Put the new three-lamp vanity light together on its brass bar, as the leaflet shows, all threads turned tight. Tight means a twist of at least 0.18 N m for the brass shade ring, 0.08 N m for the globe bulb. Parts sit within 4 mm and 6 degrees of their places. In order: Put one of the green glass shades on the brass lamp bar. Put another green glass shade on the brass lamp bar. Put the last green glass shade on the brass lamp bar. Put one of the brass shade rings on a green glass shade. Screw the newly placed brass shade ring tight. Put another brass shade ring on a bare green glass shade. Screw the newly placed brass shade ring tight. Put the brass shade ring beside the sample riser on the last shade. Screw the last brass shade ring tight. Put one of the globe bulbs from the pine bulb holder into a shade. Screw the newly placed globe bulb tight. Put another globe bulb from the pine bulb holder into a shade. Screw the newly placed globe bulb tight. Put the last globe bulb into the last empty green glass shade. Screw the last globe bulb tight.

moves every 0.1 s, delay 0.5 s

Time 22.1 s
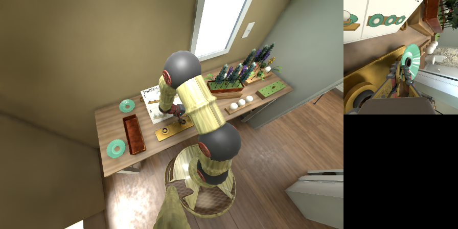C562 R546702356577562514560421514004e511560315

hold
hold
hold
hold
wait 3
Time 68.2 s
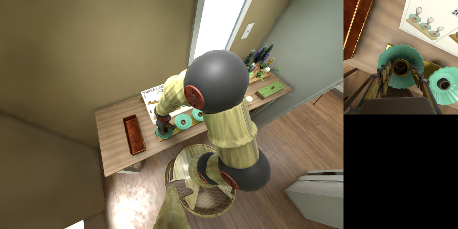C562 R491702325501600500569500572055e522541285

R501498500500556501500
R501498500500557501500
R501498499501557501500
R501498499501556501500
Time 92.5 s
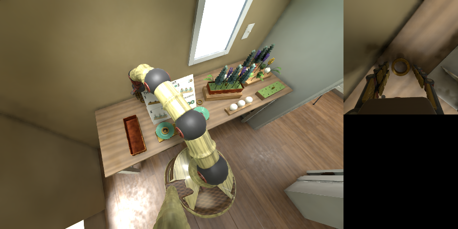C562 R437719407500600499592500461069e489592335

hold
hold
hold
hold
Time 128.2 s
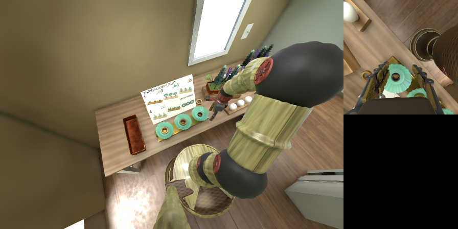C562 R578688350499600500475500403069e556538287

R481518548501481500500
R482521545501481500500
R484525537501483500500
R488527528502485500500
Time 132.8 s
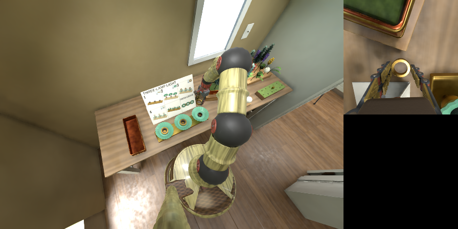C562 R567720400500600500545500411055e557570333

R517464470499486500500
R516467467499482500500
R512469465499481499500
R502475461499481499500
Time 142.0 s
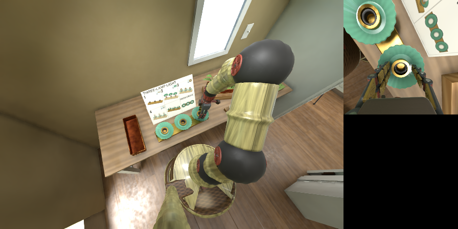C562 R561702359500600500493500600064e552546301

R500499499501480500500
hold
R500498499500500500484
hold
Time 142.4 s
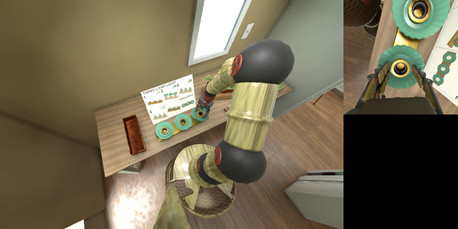C562 R561702359500600500422500562064e552546301

hold
hold
hold
R500499499
hold
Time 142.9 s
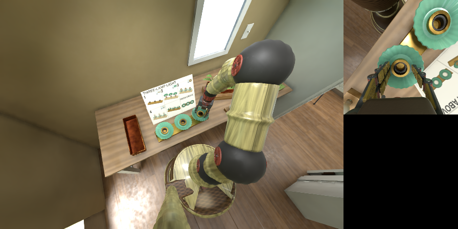C562 R561702359500600500408500538064e552546301

hold
R500499499500500500492
R500499499500514500500
R500499499500537500500
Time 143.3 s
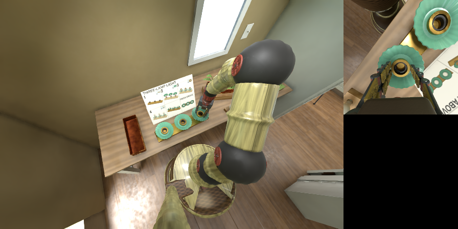C562 R561702359500600500408500539055e552546301

R500499499500552501500
R499499499500556501500
R499499499500556501500
R499499499500556501500
R500499499500557501500
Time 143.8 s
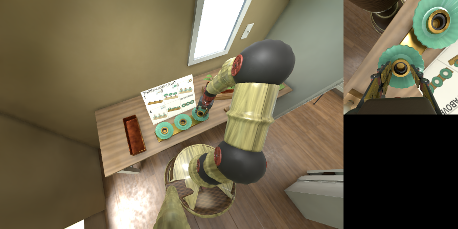C562 R561702359500600500411500545055e552546301

R500499499501557501500
R500499499501557501500
R500499499501556501500
R500499499501556501500
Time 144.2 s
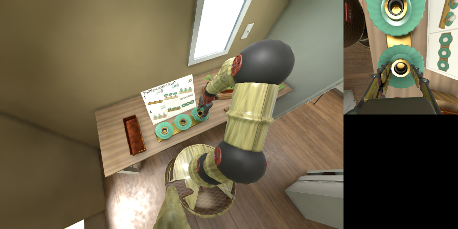C562 R561702359500600500469500595054e552546301

R500499499500557501500
R500499499500557501500
R500499499500556501500
R500499499500556501500
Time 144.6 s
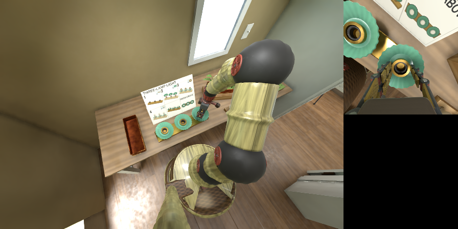C562 R561702359500600500549500587054e552546301

R500499499500557501500
R500499499501557501500
R500499499501557501500
R500499499501556502500
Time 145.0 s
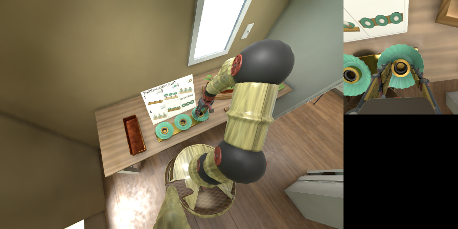C562 R561702359500600500597500523054e552546301

R500499499501556502500
R500499499501557502500
R500499499501557501500
R500499499501557501500
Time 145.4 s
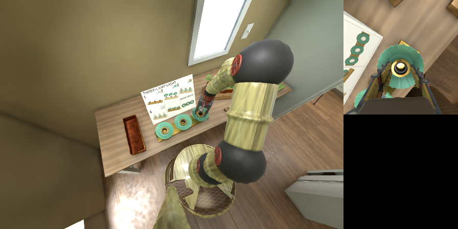C562 R561702359501600500582499443054e552546301

R500499499501556500500
R500499499501556500500
R500499499501556500500
R500499499501557501500
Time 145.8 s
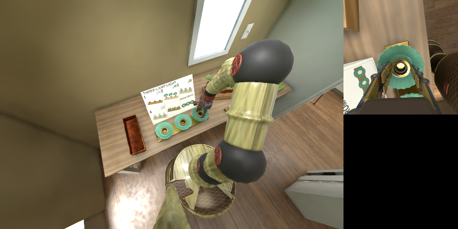C562 R561703359500600499514499401054e552546302

R500499499501557501500
R500499499500542500500
R499499499500519500500
R499499499500505500500
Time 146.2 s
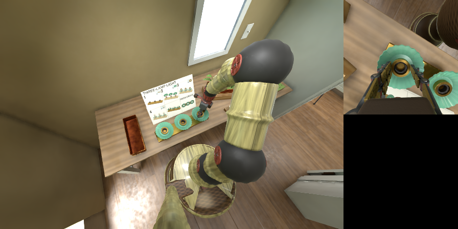C562 R561703359500600499437500423054e552546302

hold
hold
R500499499500500500510
hold
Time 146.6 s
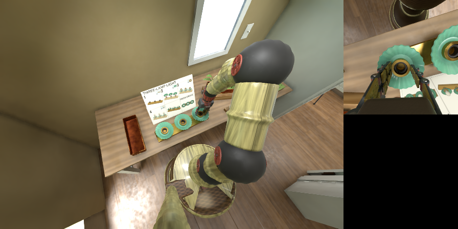C562 R561703359500600500401500487054e552546302

hold
hold
R500498499500499500500
R500498499500485500500
R500498499500463500500
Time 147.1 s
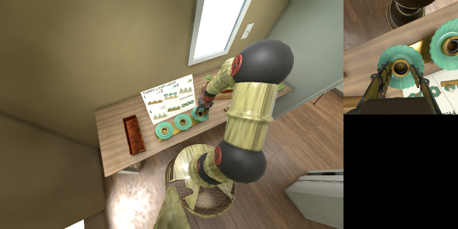C562 R561703359500600500400500492054e552546302

R500499499500449499500
R500499499500444499500
R500499499500443500500
R500498499500443500500
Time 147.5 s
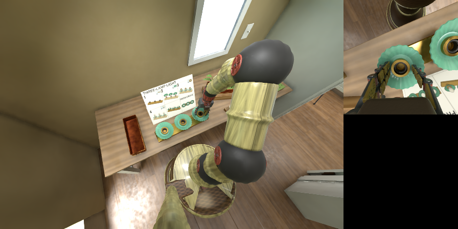C562 R561703359500600500400500491065e552546302

R500498499500444499500
R500498499500444499500
R500499499500443500500
R500499499500443500500
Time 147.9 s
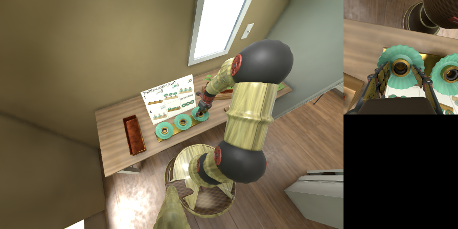C562 R561703359500600500426500433064e552546302

R501499499500444499500
R501498499500444499500
R500498499500443500500
R500498499500443500500
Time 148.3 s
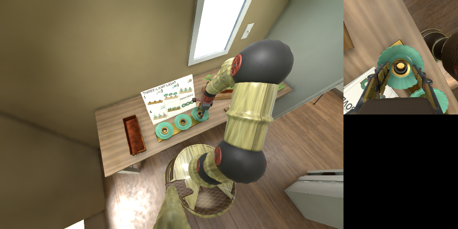C562 R561703359500600500500500400064e552546302

R500499499500444499500
R500499499500444499500
R500499499500443499500
R500498499500443499500
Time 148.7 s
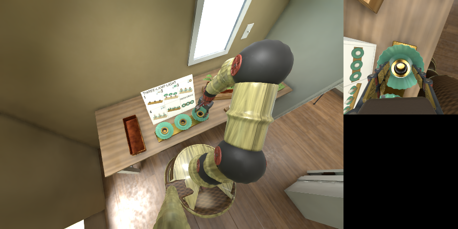C562 R561703359500600500574500432064e552546302

R500498499500444500500
R500499499500444500500
R500499499500443499500
R500499499501443499500
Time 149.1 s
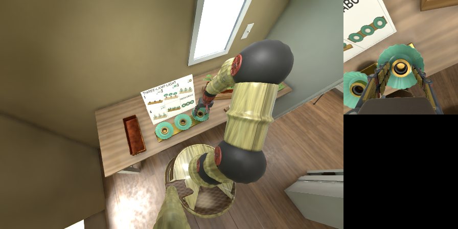C562 R561703359500600500600500509064e552546302

R500498499500444500500
R500498499500444499500
R500498500500443499500
R500499499500443499500
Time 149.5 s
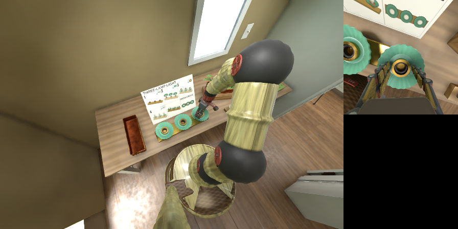C562 R561703359500600500561500579064e553546302

R500499499500444500500
R500499499500444500500
R501498499500458500500
R500498499500480500500
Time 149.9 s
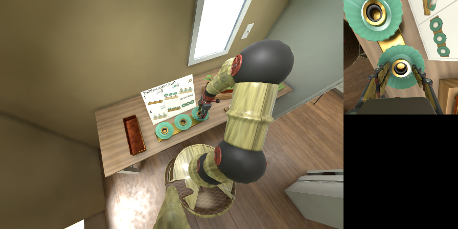C562 R561703359500600500483500598064e552546302

hold
R500499499501500500484
hold
hold
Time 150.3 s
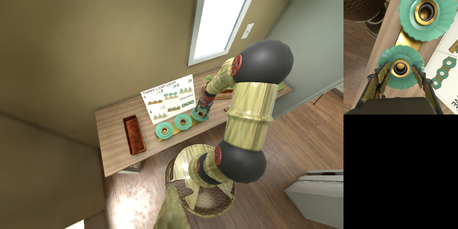C562 R561703359500600500416500554064e552546302

hold
hold
hold
hold
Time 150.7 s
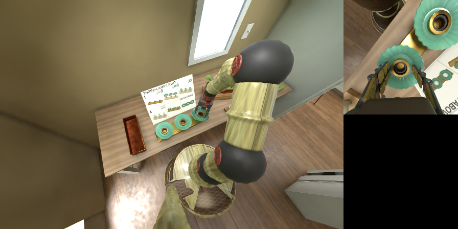C562 R561703359500600500407500538064e553546302

R500498499500500500492
hold
R500499499500514500500
R500499499500537500500
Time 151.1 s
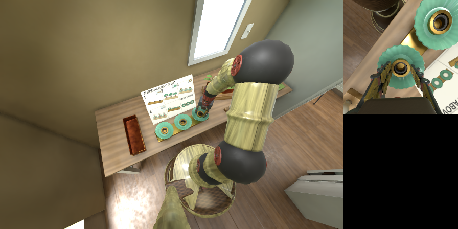C562 R561703359500600501407500538055e552546302

R500499499500552501500
R500499499500556501500
R500499499500556501500
R500499499500556501500
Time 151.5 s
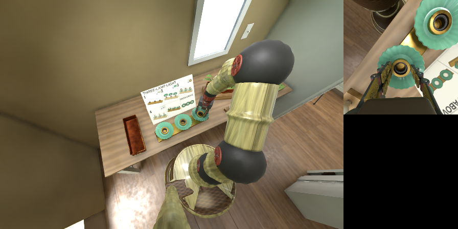C562 R561703359500600500408500540055e552546301

R500499499500557501500
R500499499501557501500
R500499499501556501500
R500499499501556501500
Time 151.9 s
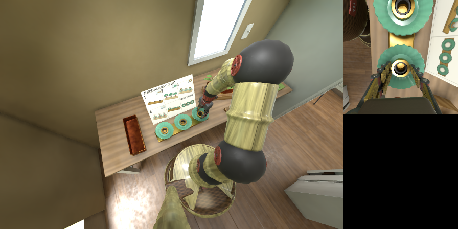C562 R561703359500600500459500591055e552546302

R500499499500557501500
R500499499500557501500
R500499499500556501500
R500499499500556501500
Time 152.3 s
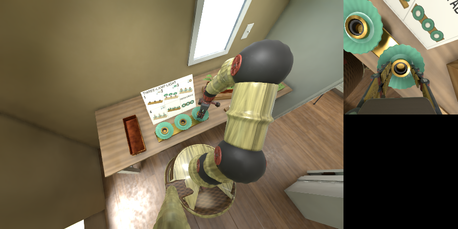C562 R561703359500600500539500592055e552546302

R500499499500557501500
R500499499500557501500
R500499499500557501500
R500499499501556501500
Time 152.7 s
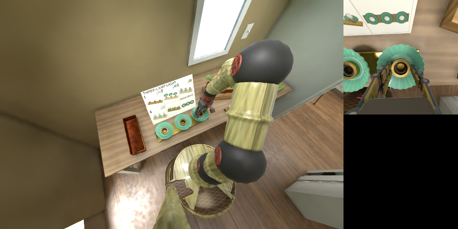C562 R561703359500600500594500533055e553546302

R500499499501556501500
R500499499501557501500
R499499499501557502500
R499499499501556501500
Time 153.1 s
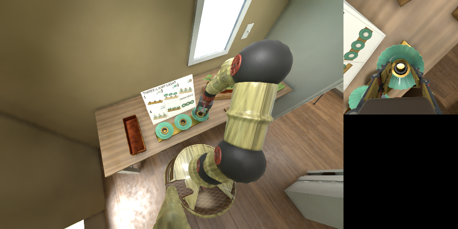C562 R561703359501600500588499453055e552546302

R500499499501556501500
R500499499501557501500
R500499499501557501500
R500499499501557500500
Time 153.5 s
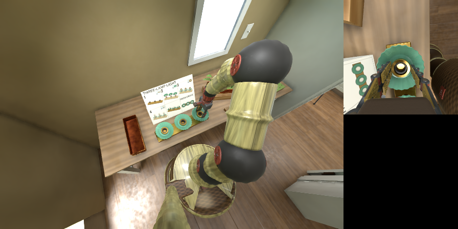C562 R561703359501600499525499403055e552546302

R500499499501556500500
R500499499501556500500
R500499499501542500500
R500498499500520500500
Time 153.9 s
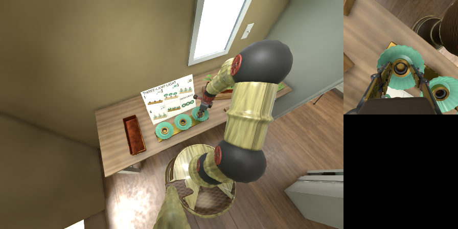C562 R561703359500600500445500416054e553546302

R500498500500505500500
hold
R500498499500500500510
hold
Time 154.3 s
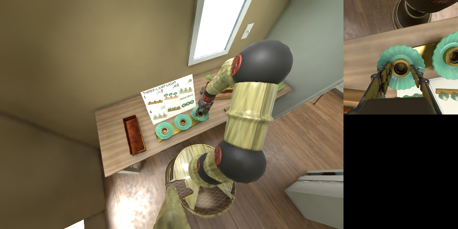C562 R561703359500600500402500481054e553546302

hold
hold
R500499499
hold
hold
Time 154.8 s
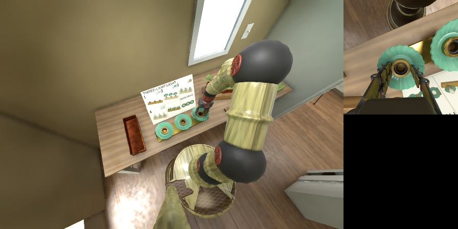C562 R561703359500600500400500491054e552547302

R500498499500485500500
R500498499500463500500
R500498499500449500500
R500499499500445500500
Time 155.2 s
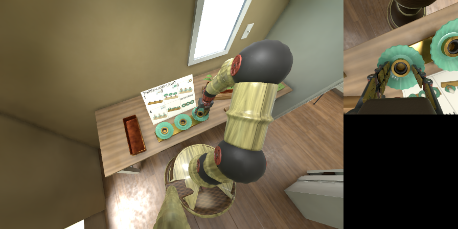C562 R561703359500600500400500491064e552546302

R500499499500444499500
R500499499500443499500
R500498499500443500500
R500498499500444500500
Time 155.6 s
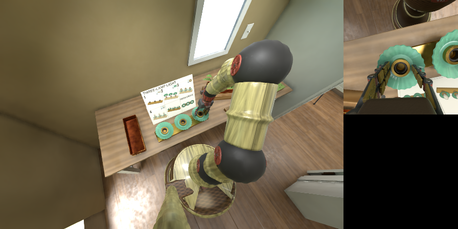C562 R561703359500600500406500467065e552546302

R500499499500444499500
R500499499500444499500
R500499499500444500500
R500498499500444500500
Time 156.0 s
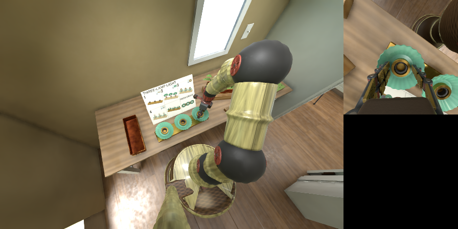C562 R561703359500600500460500408065e552547302

R500498499500444499500
R500498499500444499500
R500499499500444499500
R501499499500444500500
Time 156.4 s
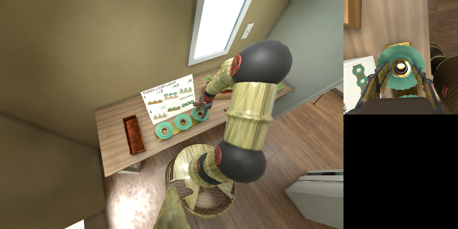C562 R561703359500600500540500408065e552547302

R500499499500444500500
R500498499500444499500
R500498499500443499500
R500498499500443499500
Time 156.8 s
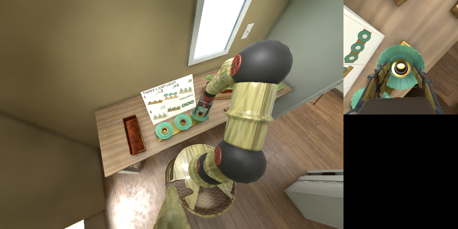C562 R561703359500600500594500467065e552546302

R500499499500444500500
R500499499500444500500
R500499499500444499500
R500498499501444499500
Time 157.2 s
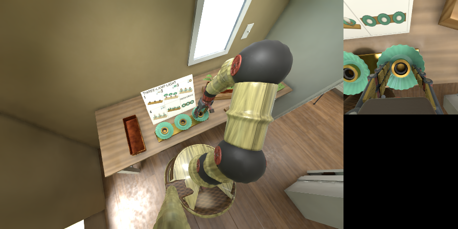C562 R561703359500600500588500547065e552546302

R500498499501458500500
R500498499500480500500
hold
R500499499500500500484
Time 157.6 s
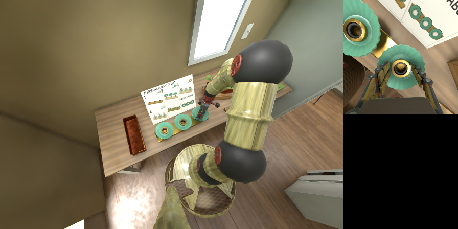C562 R561703359500600500525500597065e553547302

hold
hold
hold
hold
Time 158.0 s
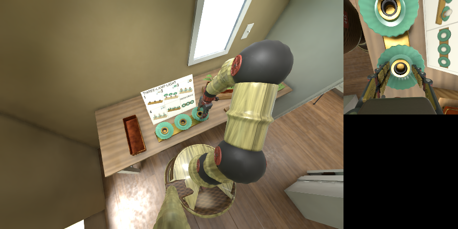C562 R561703359500600500467500594065e553546302

hold
hold
R500499499500500500492
hold
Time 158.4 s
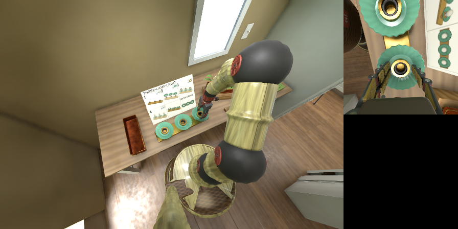C562 R561703359500600500467500594060e553546302

R500499499500513500500
R500499499500534500500
R500499499500548500500
R500499499500552501500
R500499499500552501500
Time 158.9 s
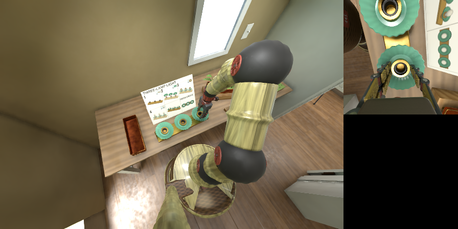C562 R561703359500600500467500595055e553546302

R500499499500553501500
R500499499500553501500
R500499499500552501500
R500499499500552501500
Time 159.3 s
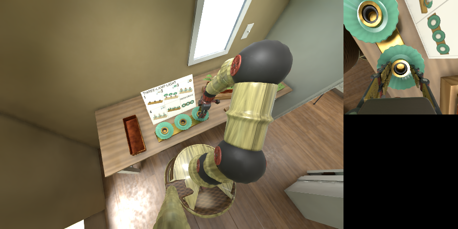C562 R561703359500600500508500600055e552546302

R500499499500552501500
R500499499500552501500
R499499499501553502500
R499499499501553502500
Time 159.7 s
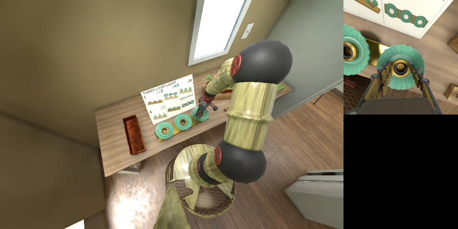C562 R561703359500600500575500566055e552547302

R499499499501552502500
R499499499500552502500
R499499499501553502500
R499499499501553501500
